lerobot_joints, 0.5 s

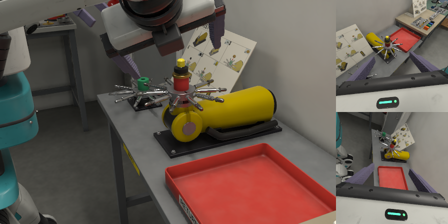R joints 66 123 -52 109 -26 74 -85, 328 -405 413, 49 63 -60, 87 -38 32, 128. L joints 55 54 -17 140 -89 85 30, 385 115 378, 45 -63 -63, -73 -67 14, 128. Torso joints 363. Camera 59 -887 581, 42 79 -44, 88 -48 -3
{"right_j1.pos": 66.2, "right_j2.pos": 122.8, "right_j3.pos": -52.1, "right_j4.pos": 109.2, "right_j5.pos": -26.2, "right_j6.pos": 73.9, "right_j7.pos": -84.7, "right_grip.pos": 100, "left_j1.pos": 54.7, "left_j2.pos": 54.1, "left_j3.pos": -17.5, "left_j4.pos": 139.6, "left_j5.pos": -89.2, "left_j6.pos": 84.8, "left_j7.pos": 29.9, "left_grip.pos": 100, "t1.pos": 363.0}

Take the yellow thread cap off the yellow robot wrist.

{"right_j1.pos": 66.1, "right_j2.pos": 122.7, "right_j3.pos": -52.0, "right_j4.pos": 109.4, "right_j5.pos": -26.2, "right_j6.pos": 73.8, "right_j7.pos": -84.6, "right_grip.pos": 100, "left_j1.pos": 54.6, "left_j2.pos": 54.1, "left_j3.pos": -17.4, "left_j4.pos": 139.5, "left_j5.pos": -89.2, "left_j6.pos": 84.8, "left_j7.pos": 29.8, "left_grip.pos": 100, "t1.pos": 363.0}
